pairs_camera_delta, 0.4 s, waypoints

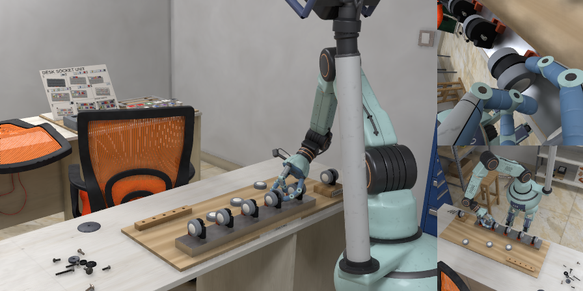R 201 157 1694, -60 74 -31, 45 63 63, 43, tips 0 24 114, 29 12 149, -30 11 149. Base. Camera 748, 2 -95 -30

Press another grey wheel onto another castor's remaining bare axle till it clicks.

position x=+4 y=+1 z=+4 grip=-15 thumb thumb_x=+0 thumb_y=+0 thumb_z=+0 index index_x=-14 index_y=-3 index_z=-3 middle middle_x=+15 middle_y=-2 middle_z=-3 | base forward=+0 left=+0 turn_left=+0.0
